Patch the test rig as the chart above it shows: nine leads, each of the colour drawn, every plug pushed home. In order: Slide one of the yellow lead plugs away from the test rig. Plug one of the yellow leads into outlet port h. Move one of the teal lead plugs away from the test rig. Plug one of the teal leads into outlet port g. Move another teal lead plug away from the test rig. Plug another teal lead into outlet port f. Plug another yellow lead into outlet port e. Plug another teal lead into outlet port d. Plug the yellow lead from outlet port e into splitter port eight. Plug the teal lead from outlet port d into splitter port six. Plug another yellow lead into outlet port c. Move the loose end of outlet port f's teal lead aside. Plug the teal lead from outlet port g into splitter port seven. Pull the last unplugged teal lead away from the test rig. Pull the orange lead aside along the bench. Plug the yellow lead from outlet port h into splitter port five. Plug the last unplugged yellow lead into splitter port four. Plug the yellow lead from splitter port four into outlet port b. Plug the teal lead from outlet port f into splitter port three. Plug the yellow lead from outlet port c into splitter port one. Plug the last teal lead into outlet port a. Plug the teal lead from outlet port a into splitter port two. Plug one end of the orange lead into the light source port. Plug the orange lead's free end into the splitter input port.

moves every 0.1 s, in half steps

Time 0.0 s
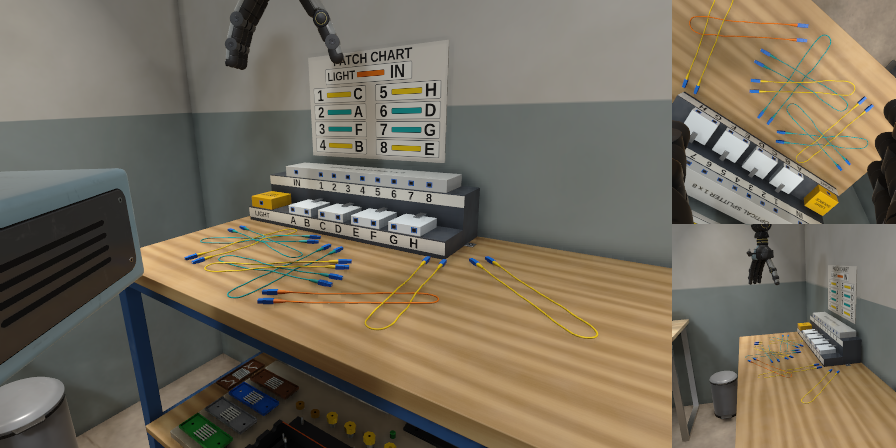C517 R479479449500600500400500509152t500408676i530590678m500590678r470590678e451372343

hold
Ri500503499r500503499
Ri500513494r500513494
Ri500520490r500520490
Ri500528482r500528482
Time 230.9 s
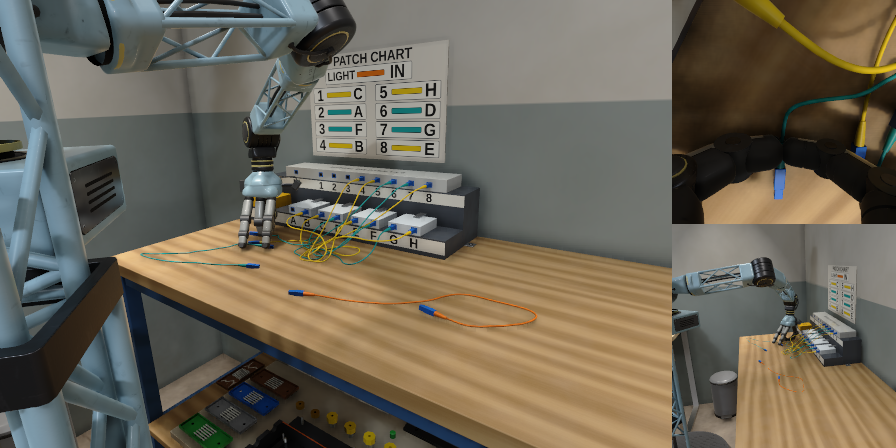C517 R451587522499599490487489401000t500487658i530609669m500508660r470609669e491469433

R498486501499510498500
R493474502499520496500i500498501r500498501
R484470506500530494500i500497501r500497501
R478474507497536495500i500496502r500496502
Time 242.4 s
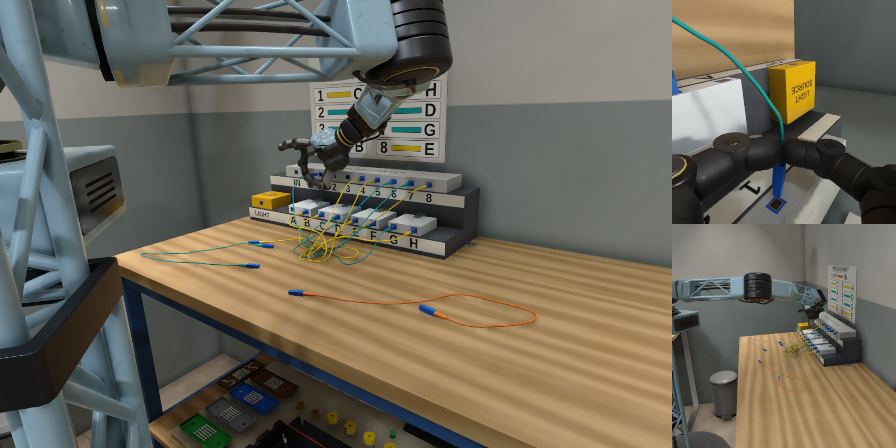C517 R478551543437557553462418542000t500487658i530600674m500507661r470600674e522485395

R505504505518504517500
R501500502512502511500
hold
hold
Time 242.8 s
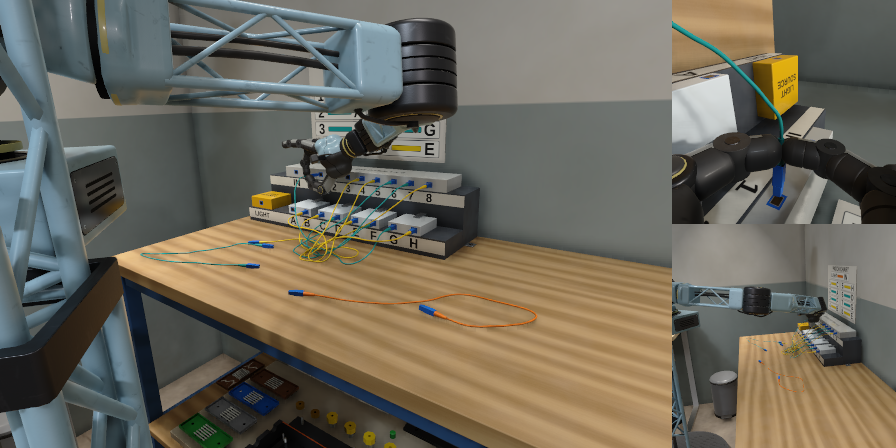C517 R479551544433546559470412535000t500487658i530600674m500507661r470600674e524495391

hold
R501500502
R505502505
R506504508502500500500
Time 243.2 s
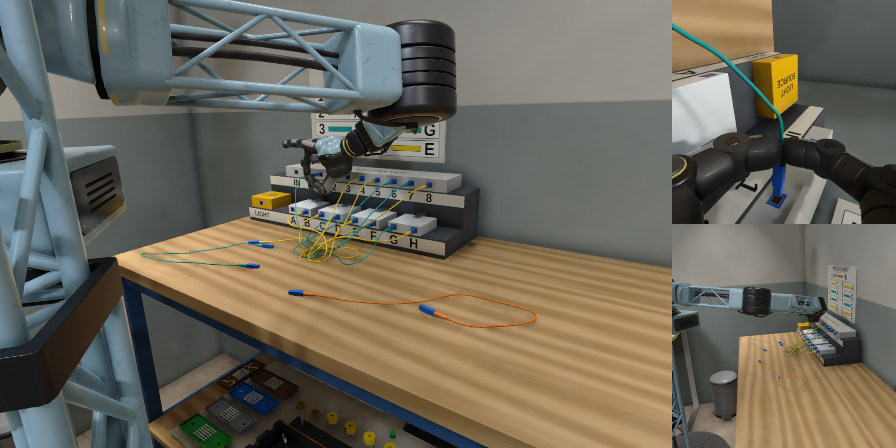C517 R479551545433546559470411535000t500487658i530600674m500507661r470600674e523495391

R506502508
R504500507
R502500507
R503502505
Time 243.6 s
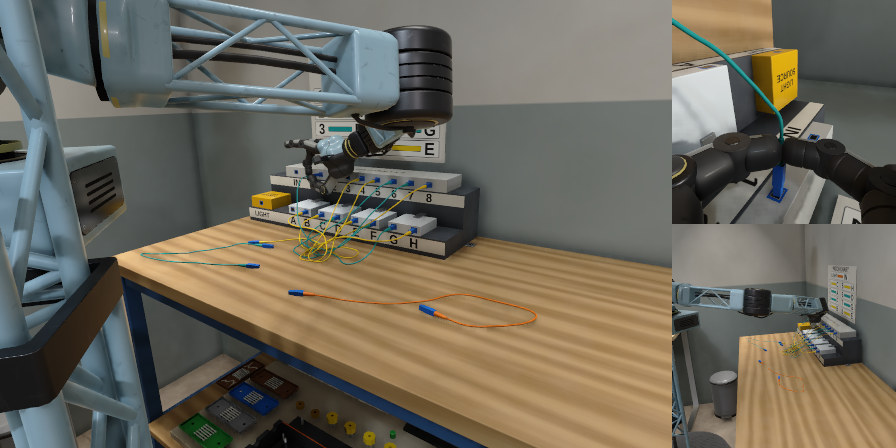C517 R480551546433546559470411535000t500487658i530600674m500507661r470600674e523496392

R505500503
R505498503
hold
R503500503
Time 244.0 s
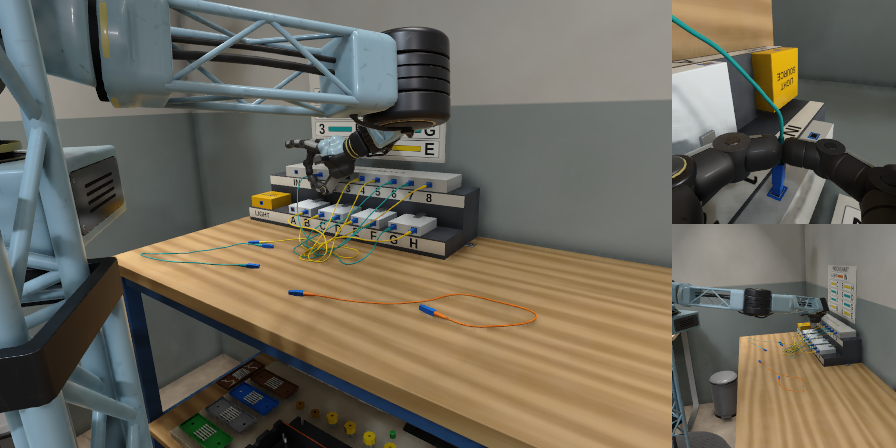C517 R481551547433546559470411535000t500486659i530600674m500507661r470600674e522497393

hold
hold
Rt500504497m500494496
R502500499503500503500i500498501r500498501
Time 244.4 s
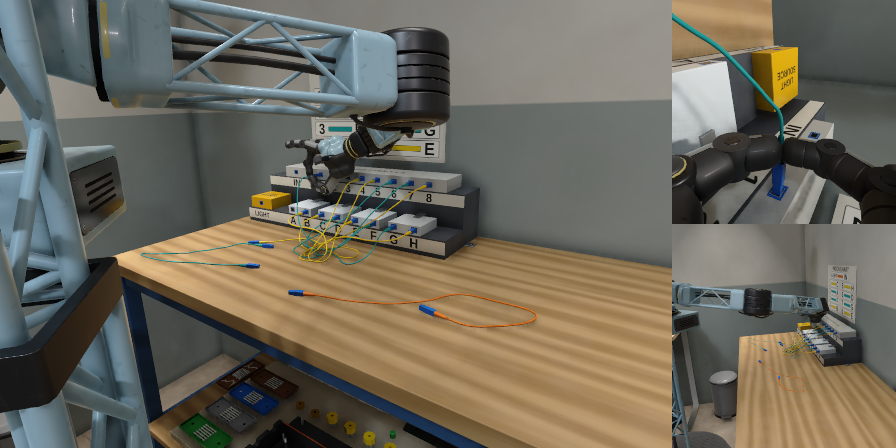C517 R481551547433546559470411535000t500486659i530600674m500507661r470600674e522497393

R504500499506500508500i500497502r500497502
R504500499508500508500i500496502r500496502
R504498501510500509500
hold
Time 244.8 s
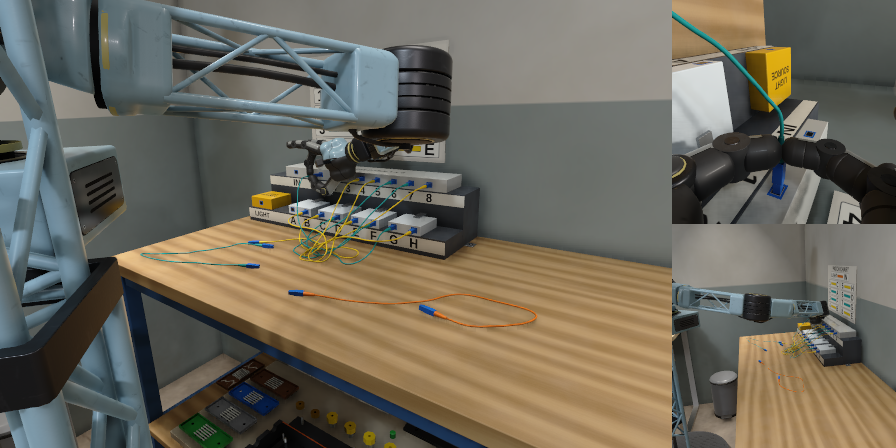C517 R481551547431540561474409531000t500486658i530597675m500508660r470597675e522503391

R503500503503500503500
hold
hold
Ri500499501r500499501
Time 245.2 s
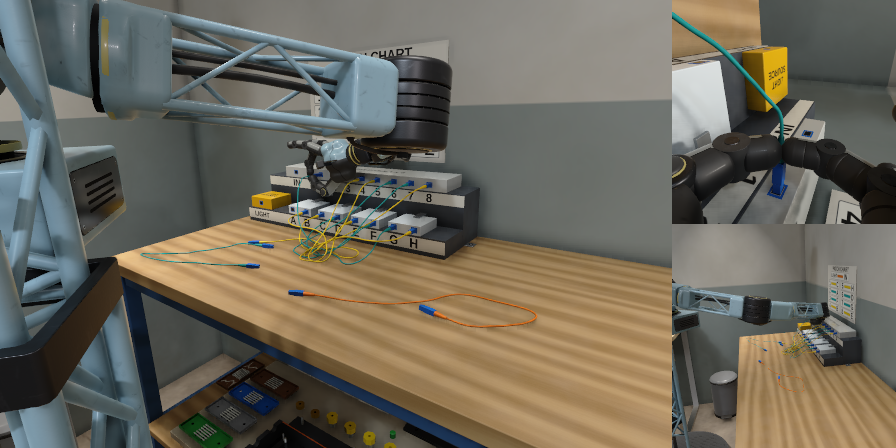C517 R481551547430537561476407528000t500486658i530596676m500508660r470596676e522505391

hold
Rt500505497i500501500m500492495r500501500
Rt500508495i500503498m500488492r500503498
R504500501t500510494i500501499m500485490r500501499
R505500503
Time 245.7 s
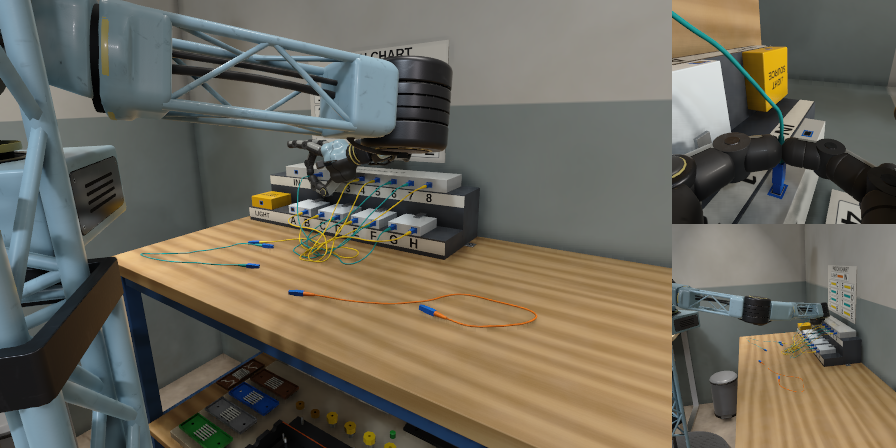C517 R481551547430537561476407528000t500486658i530597675m500508660r470597675e522505391

Ri500498501r500498501
R507500504m500484490
R507500504
hold
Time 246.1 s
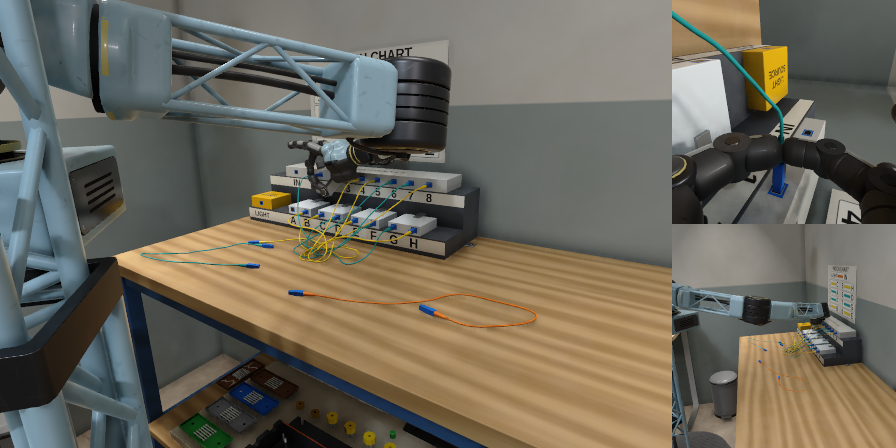C517 R481551547430537561476407528000t500487658i530595676m500507661r470595676e522505392

hold
hold
R504498501
R502500500
R500500500
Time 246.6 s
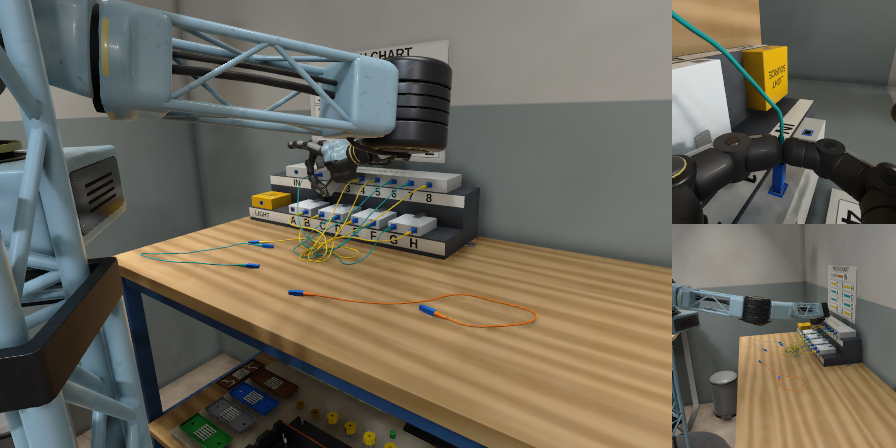C517 R481551547430537561476407528000t500487658i530595676m500507661r470595676e522505391

hold
hold
Rt500508495i500499500m500487492r500499500
R501500502497500497500t500507496m500489493
R501498502490500491500t500506496m500491494
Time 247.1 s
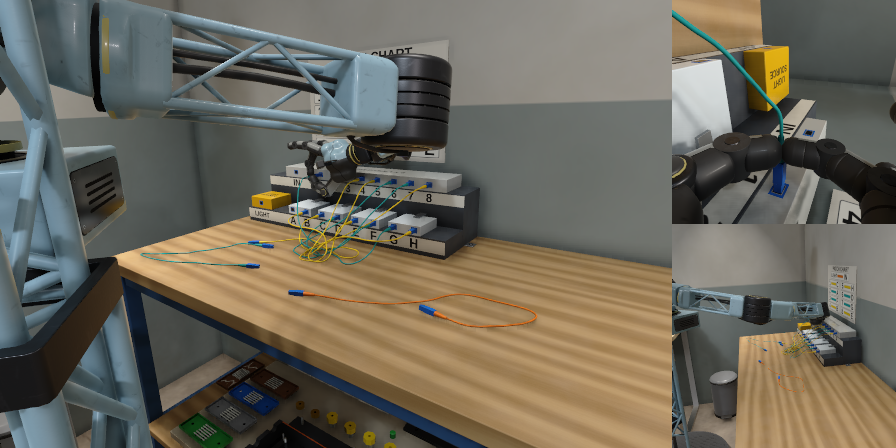C517 R481552547431539561474408530000t500486658i530594676m500507661r470594676e522504392

R500496502482498483500t500505497m500492495
R500496502477496478500
R500496502473496475500m500493496
R500496502471496474500t500504497
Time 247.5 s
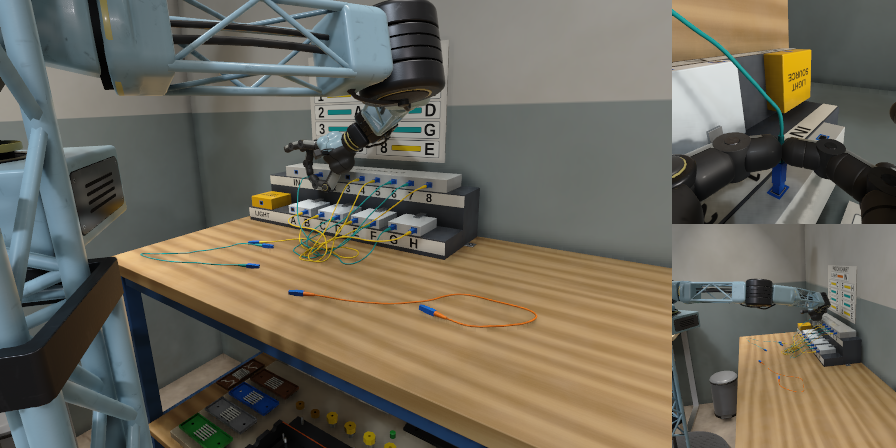C517 R481551547437558552461419543000t500486659i530594676m500508660r470594676e520488398

R500496502472496472500m500494496
R500496502472494472500i500501500r500501500
R500496502472492472500t500504498i500502499m500494497r500502499e454430563
R501496502472490472500i500503499r500503499
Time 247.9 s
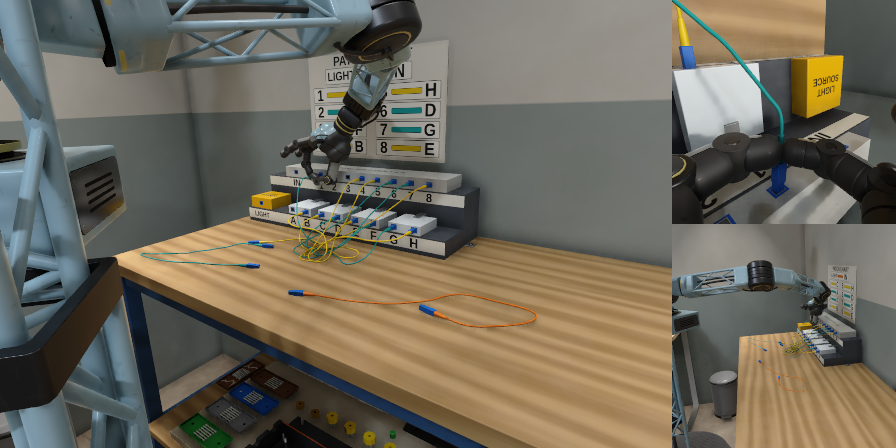C517 R481551547447576536446436555000t500486658i530595676m500508660r470595676e513471409

R501496502474490473500
R502496500484494480500
Ri500502499r500502499
R502500499m500495497
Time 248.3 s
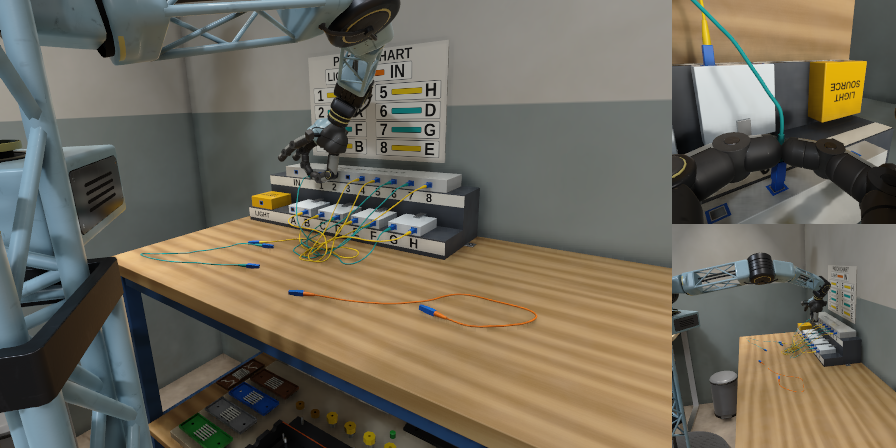C517 R482551547454585527438448558000t500486659i530598675m500507661r470598675e506464416

R500500500498500500500
hold
hold
R500500500490496489500
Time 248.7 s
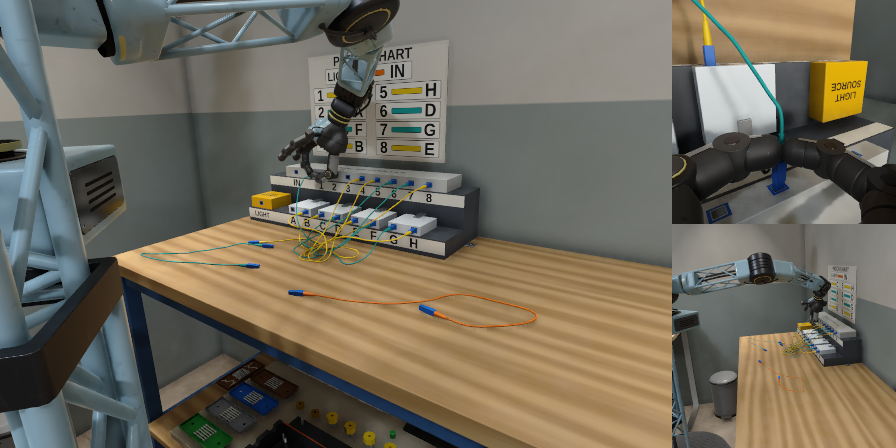C517 R482551547455585526437449559000t500486659i530599674m500508661r470599674e506464417

R500500500481490479500
R497498503476488471500
R498498501477490469500
R500498500477492469500
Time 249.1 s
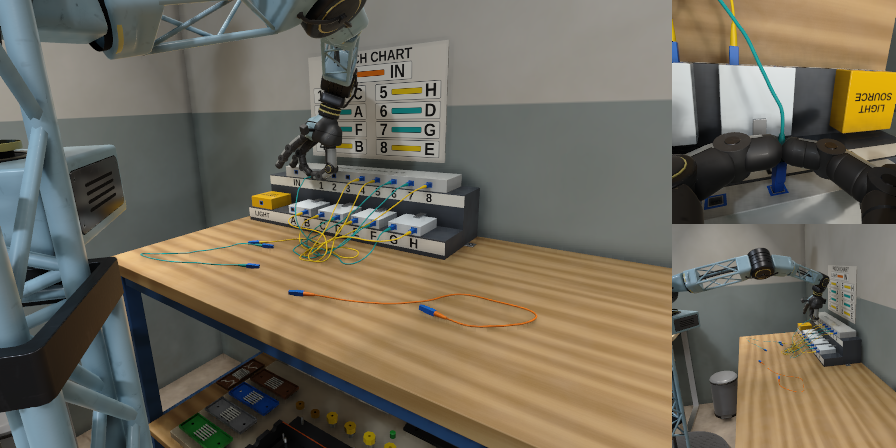C517 R482551546470595510425471560000t500486659i530599674m500508661r470599674e495458427

R500498502477494469500
R500498502480498474500
R500498502483498477500
hold
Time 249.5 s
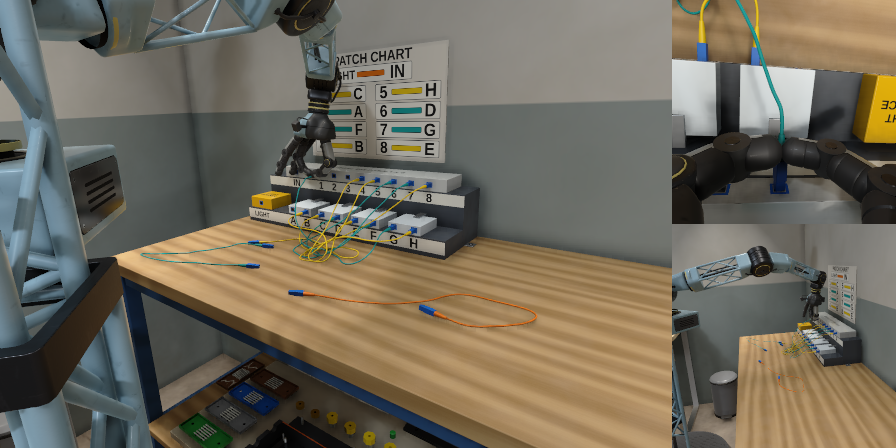C517 R482551546486599496421491561000t500487659i530599674m500508661r470599674e484456436

R500498502
R502498500499500498500
hold
hold
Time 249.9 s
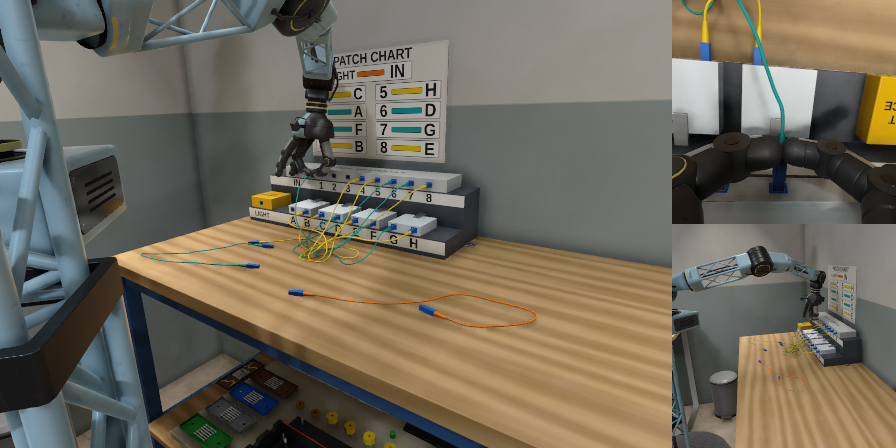C517 R482551546487599495421493561000t500486659i530599674m500508661r470599674e482456438

hold
R493498486t500505496i500503498m500492495r500503498
R491498471t500511493i500505497m500483489r500505497
R507494454500502500500t500516489i500503498m500475482r500503498e537468458
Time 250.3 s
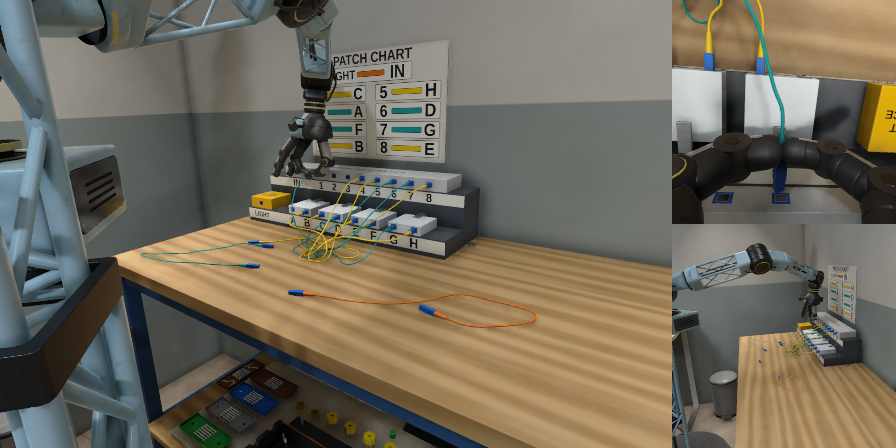C517 R481551543488599496421493561000t500487658i530602672m500508661r470602672e483453435

R529490448501502502500t500518488i500498501m500472479r500498501
R546490446501504502500i500495503r500495503
R552492447t500518487i500494503m500472478r500495503
R553496453500504502500r500495503
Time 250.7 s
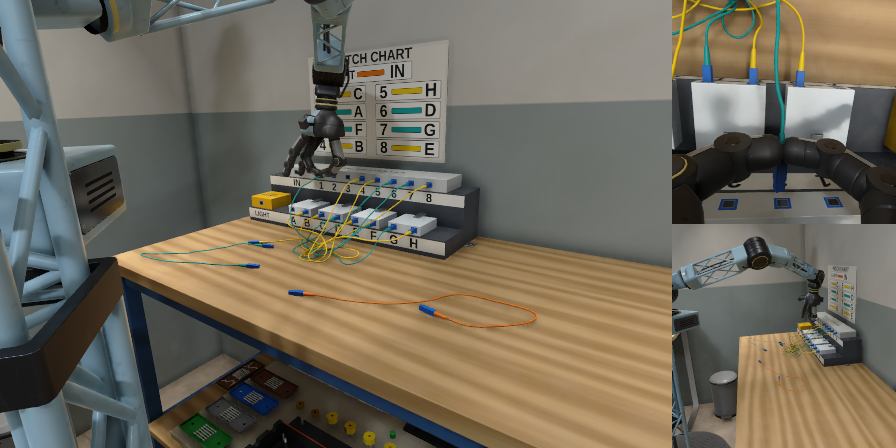C517 R490549532487599497422492562000t500487659i530597675m500508661r470598675e492446425

R554504464i500497502
R545508476500502502500
R530510487
R514508495
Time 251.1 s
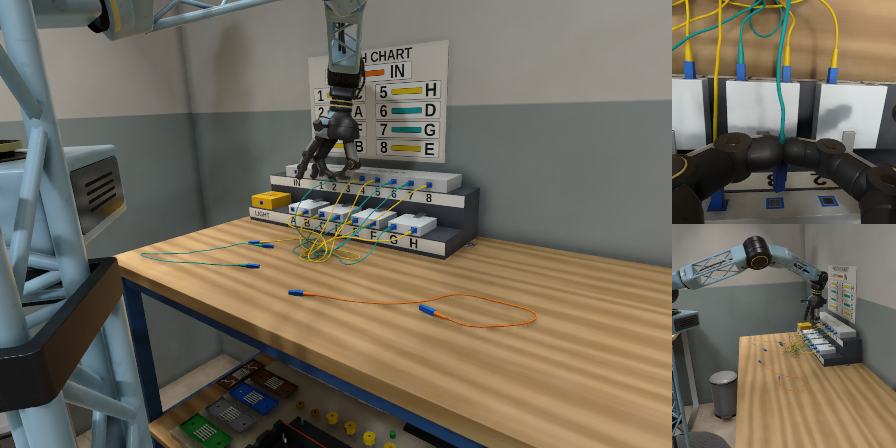C517 R499550527486599497423491563000t500487659i530596676m500508661r470595676e497446420

hold
hold
hold
R489498510503500503500
R479498519506500508500
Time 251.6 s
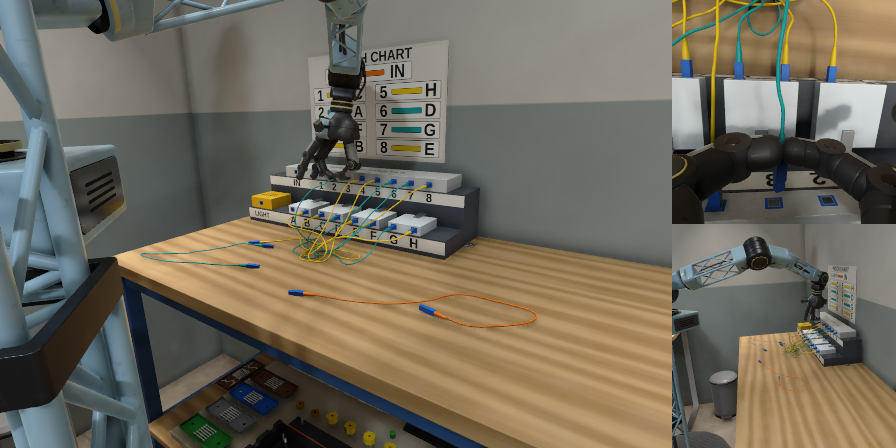C517 R498551529484599498423489563000t500487659i530595676m500508661r470595676e497447421

R471498526511500513500e514520493
R471500526516500518500
R476500521519500523500
R479502518520500526500
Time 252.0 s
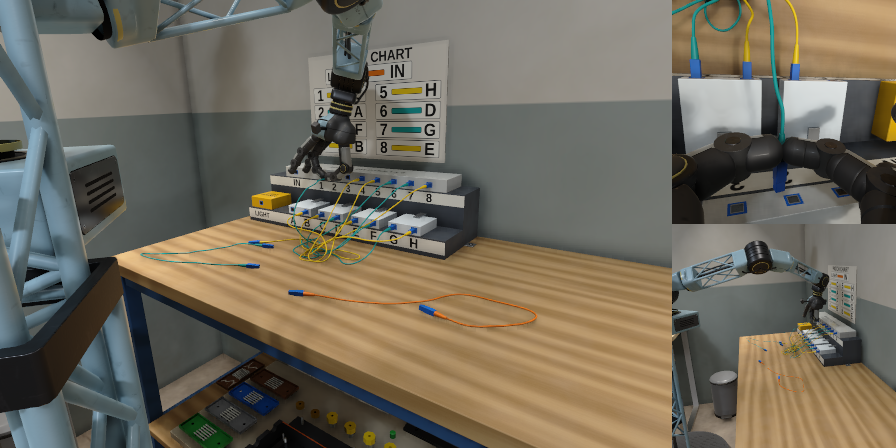C517 R492551534471595508426472561000t500487659i530595676m500508661r470595676e501451418

R484502515518500521500
R489502510515500516500
hold
hold
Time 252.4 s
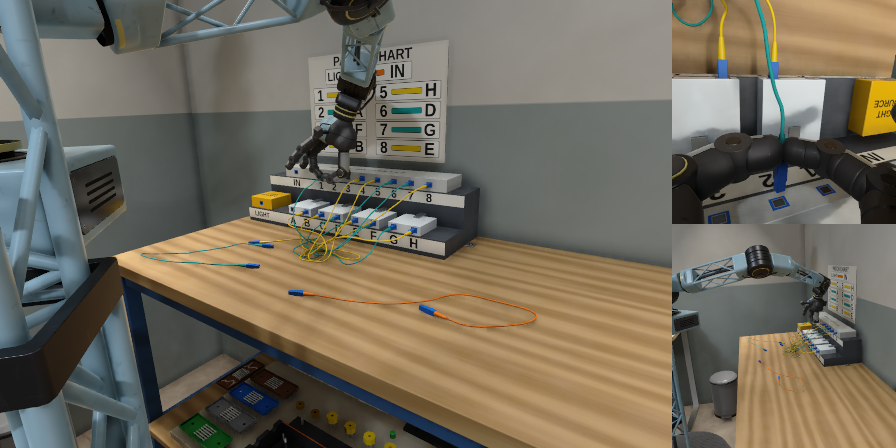C517 R490551536463592516429461558000t500488658i530595676m500508661r470595676e506456414

hold
hold
R505498503506502508500
R509498506509502513500
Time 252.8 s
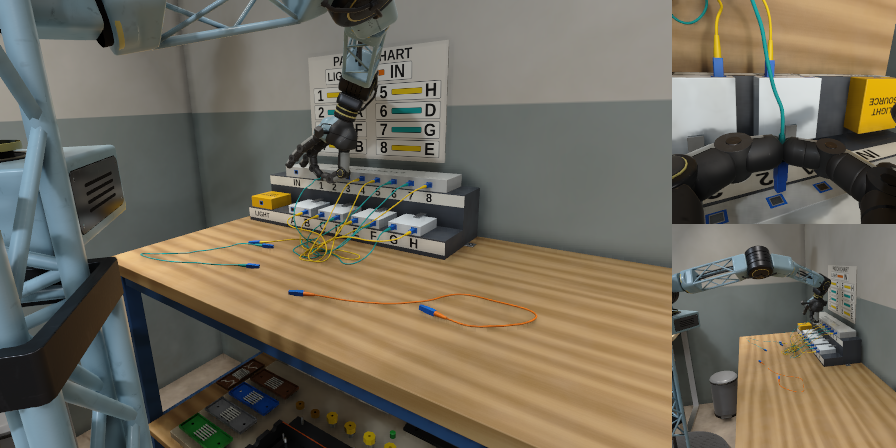C517 R490551536462591517430459558000t500487658i530595676m500508661r470595676e507457413

R513500507508500510500
R508500510
R505500512
R506500510
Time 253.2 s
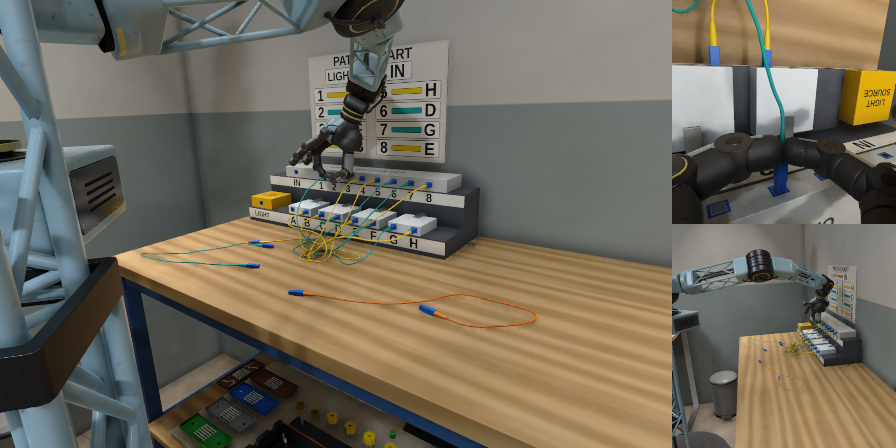C517 R492551538457588520432454557000t500487658i530595676m500508661r470595676e508461413

R506502508
R506500508
hold
hold
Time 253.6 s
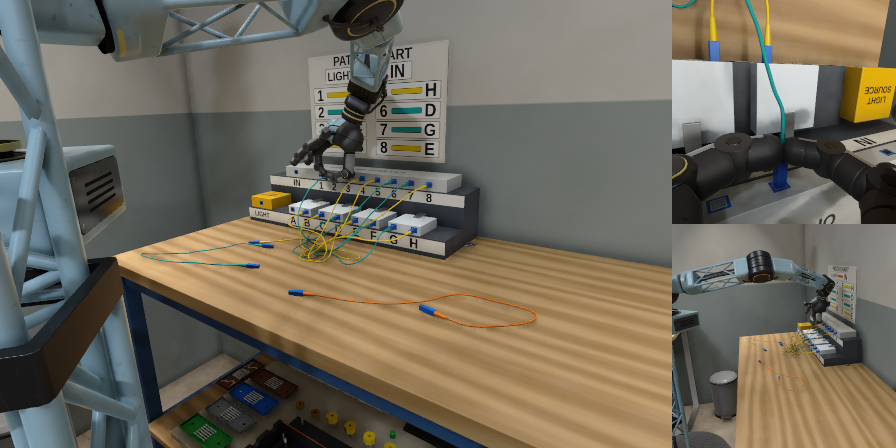C517 R492551539457588520432454557000t500487658i530595676m500508661r470595676e508462414

hold
Rt500513492i500499500m500477484
R500500500t500505497i500499500m500492495
Rt500499500i500501500m500500501
R500500500499500498500i500501500m500501500
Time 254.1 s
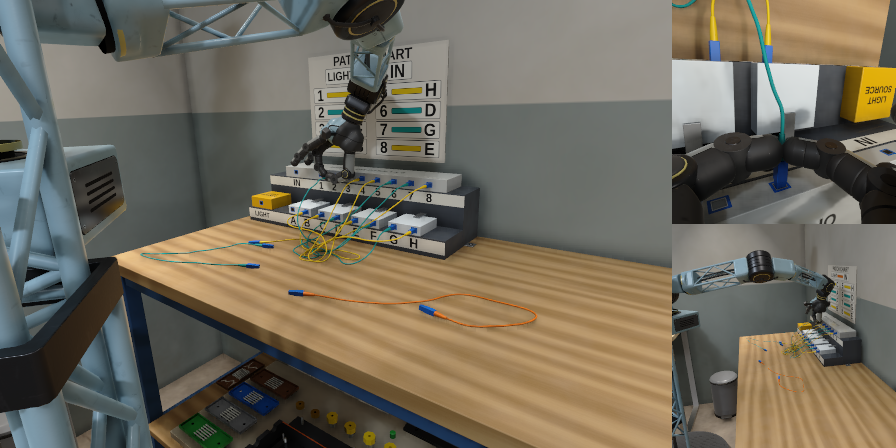C517 R493551539458588520432454557000t500487659i530596676m500508661r470595676e508461414

R496500499490500489500t500499500m500501500
R493500496482500479500t500499500m500502500
R489500495478500472500t500497499i500507497m500504499r500507497
R491498496475500469500t500496499i500516491m500506499r500517491
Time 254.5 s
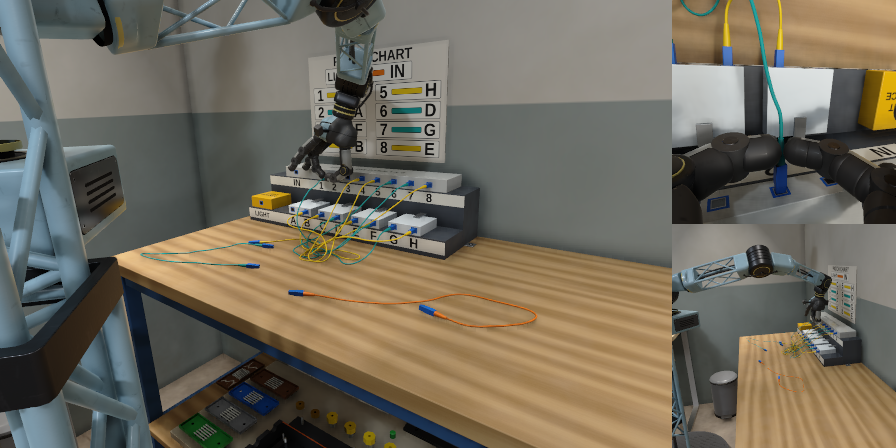C517 R492552538471595510426471561002t500485658i530600675m500511661r470599675e501456419

R492498498473500469500i500520487r500522486e434474560
R494500500475500469500t500499500i500517488m500503500r500519487e437484556
R496500501484500480500i500512491
R498498500492500490500t500501500i500509492r500508493
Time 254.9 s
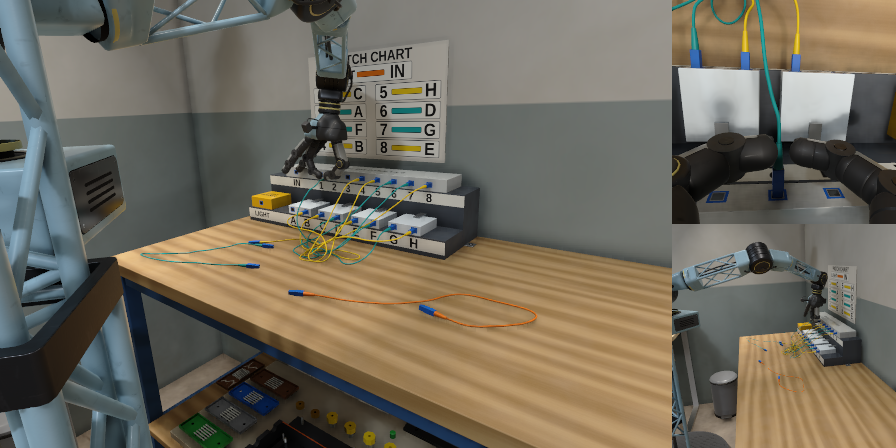C517 R491551538487599496424492564008t500483658i530619662m500514660r470621661e490452429

Ri500506495r500504496
Rt500502500i500505496m500498500r500504497
Rt500505500m500495499
hold
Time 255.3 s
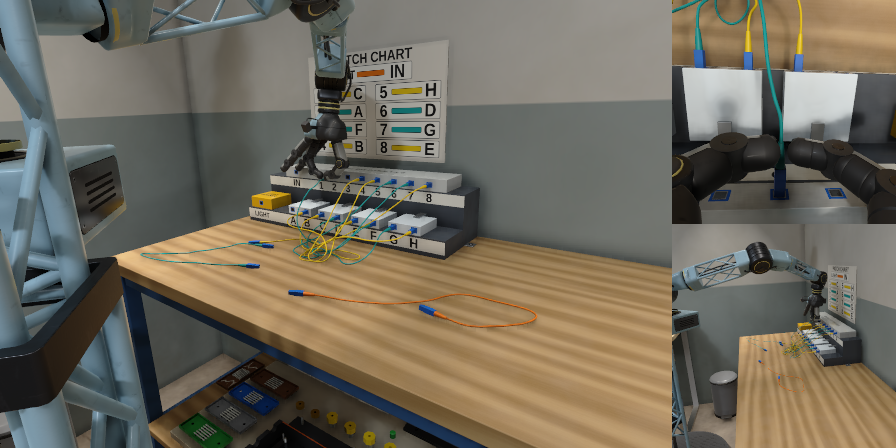C517 R491551538488599496423493564003t500486658i530625656m500512660r470625657e489452430

Rt500504500m500495500
Rt500504500m500496500
Rt500499500m500499500
Rt500505496i500497502m500490493r500499501
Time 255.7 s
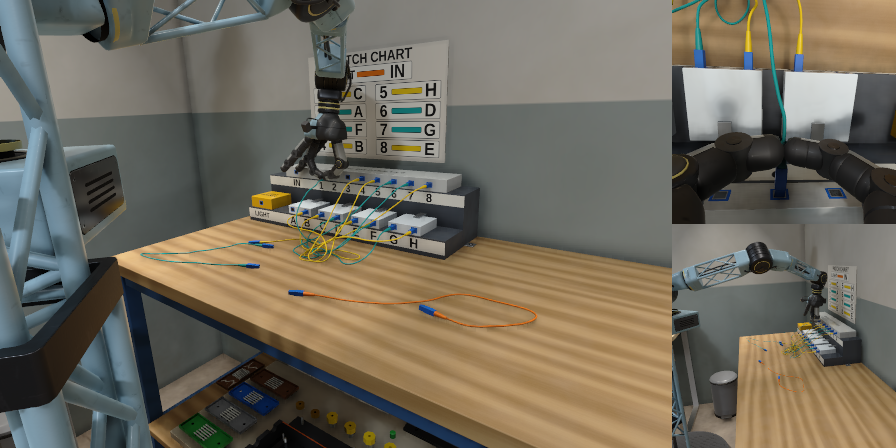C517 R491551538488599495423494564000t500487658i530625657m500510661r470624658e489452430

Rt500511492i500494505m500480486r500496504
Rt500517488i500492506m500474480r500492507
Ri500492506r500491507
Rt500518488i500492506m500473480r500492506
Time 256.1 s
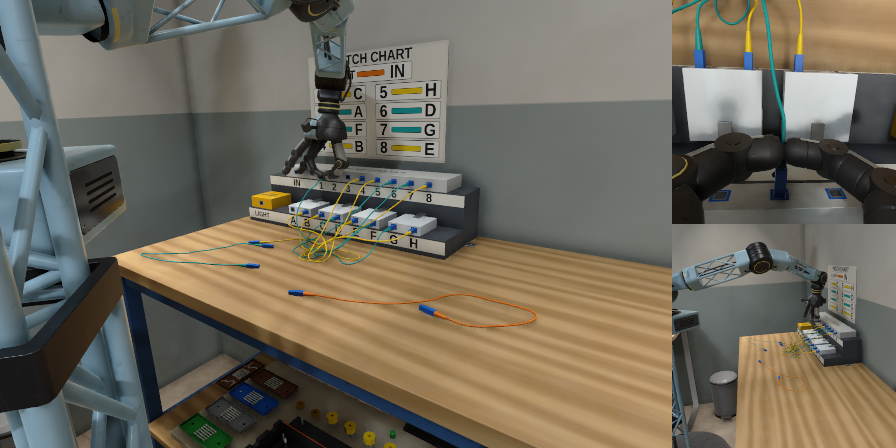C517 R491551538488599495423494564000t500488658i530616664m500509660r470615665e489452430

R499500498i500492505r500492506
R493498488i500492505r500492505
R488498474i500492505r500493505
R498494465i500492505r500496502
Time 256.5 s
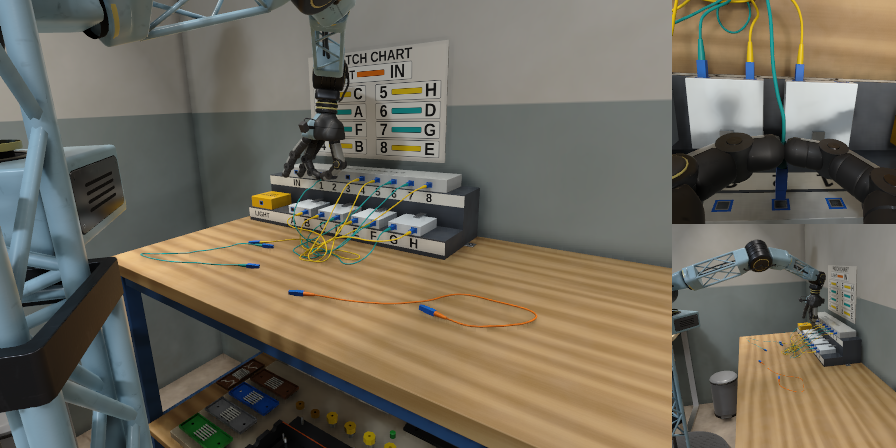C517 R490551534488599495423494564000t500488658i530607670m500510660r470607671e490449428

R516492461i500492505r500496502
R530492464i500492504r500499500
R534498469i500492504r500496502
R529502476i500494503r500495502
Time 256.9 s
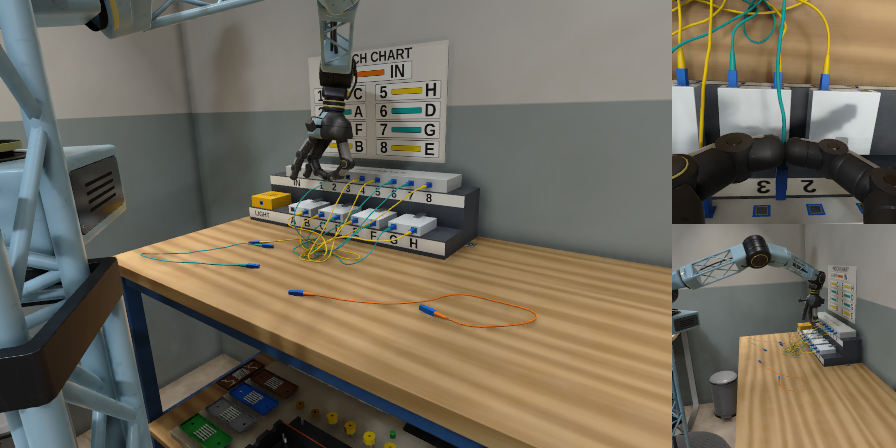C517 R495550527488599496423494564000t500488658i530597675m500510660r470603672e495445422

R522502485
R512500493r500495502
Rr500495502
hold
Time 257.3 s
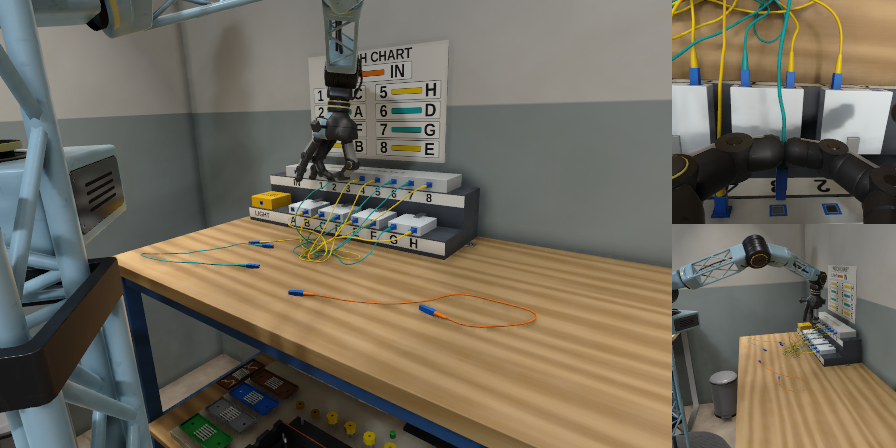C517 R498551526488599496423493564000t500488658i530595676m500510660r470597675e496445420

hold
R501500502499500498500
R505502503497500495500
R508502508
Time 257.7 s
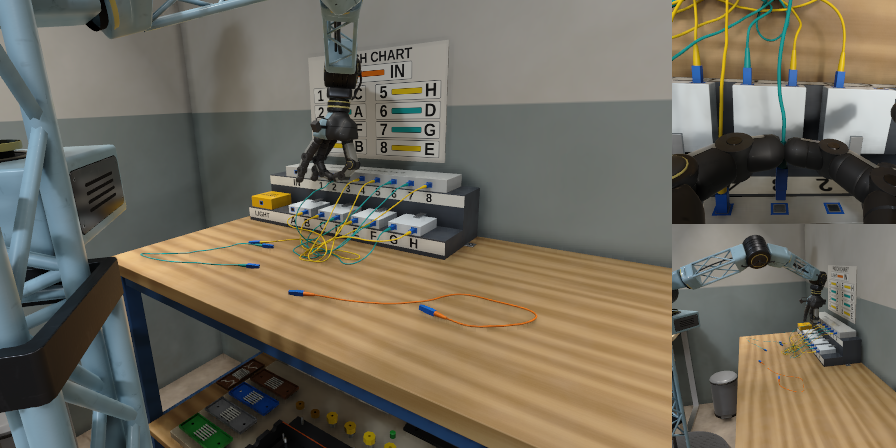C517 R498551526490599494423496564000t500488658i530595676m500510660r470595676e496445421

R508500510499500498500
R510500511
R510500511
R510500511
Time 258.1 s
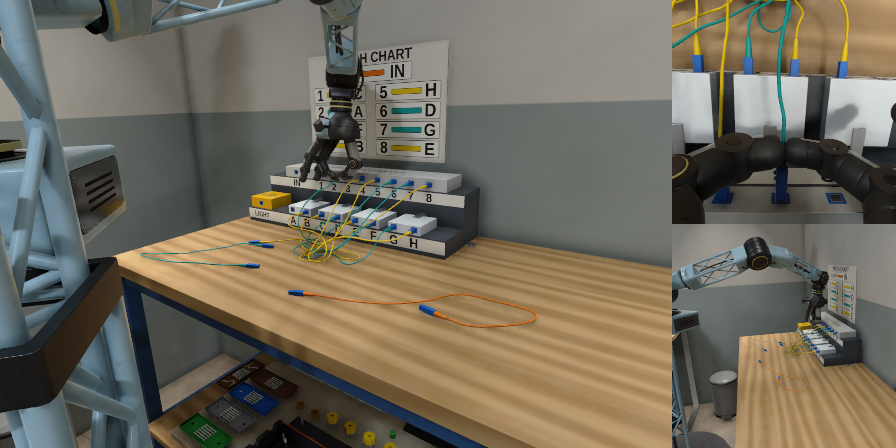C517 R500551529490599494423496564000t500488658i530595676m500510660r470595676e494447424

R508500510
R509500513
R513498515
R516498518500498498500
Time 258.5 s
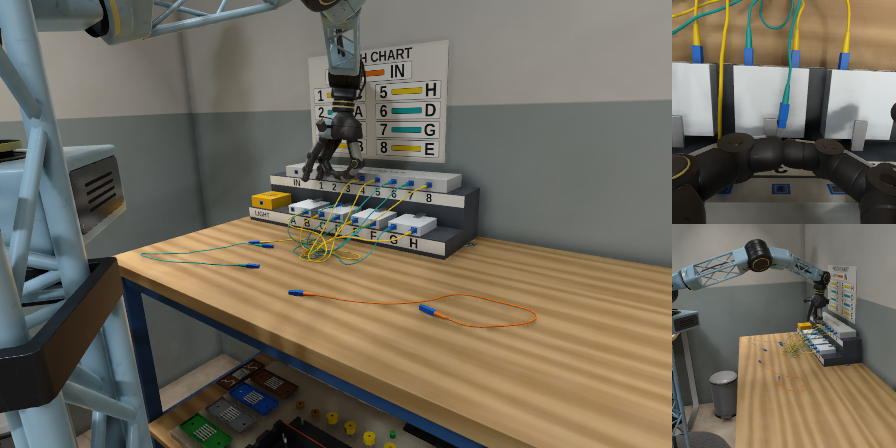C517 R502551531490599494423496563000t500489657i530595676m500506658r470594676e493449425

R511500513500498500500t500517489m500475483e498520510
R510500511e500518506
hold
R506500508t500517488
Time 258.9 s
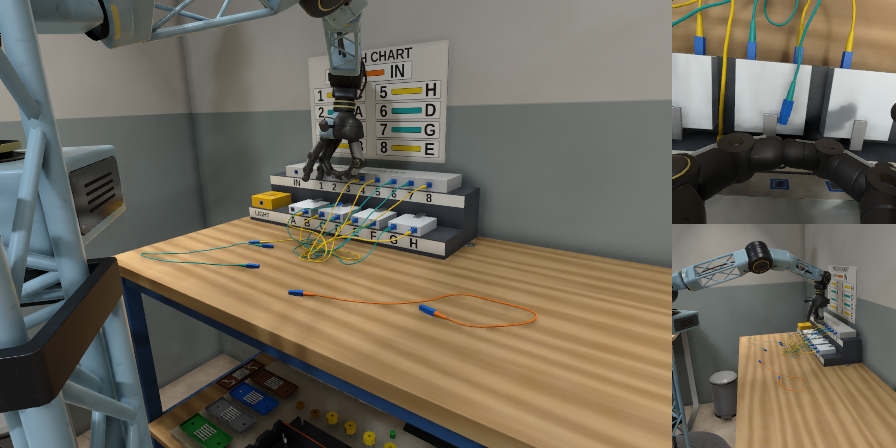C517 R503551531490599494420496560000t500490658i530595676m500506658r470593677e494451426

hold
Rm500476482
Rt500513491i500492503m500481487r500494502
Rt500509493i500491504m500486491r500491503
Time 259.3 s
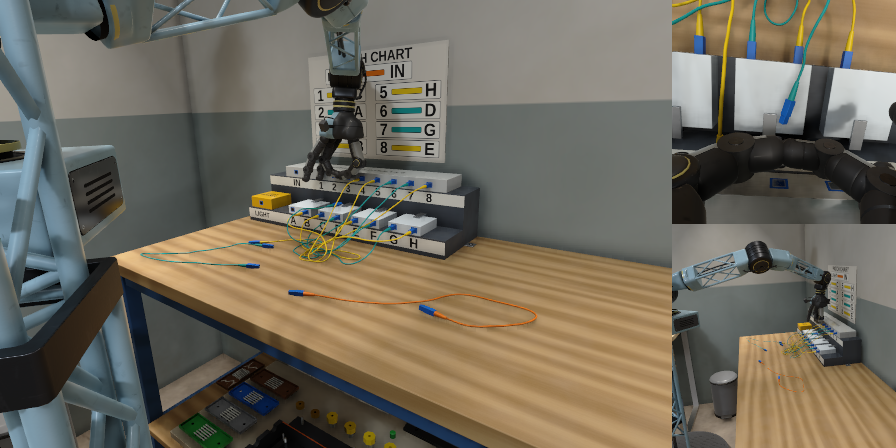C517 R502551531490599494420496560000t500489658i530591678m500506658r470591677e494451426

Rt500505496i500491503m500492495r500491503
Rt500501498i500491503m500498499r500491503
Rt500498499i500499500m500502501r500498501
Ri500511496m500502501r500509497
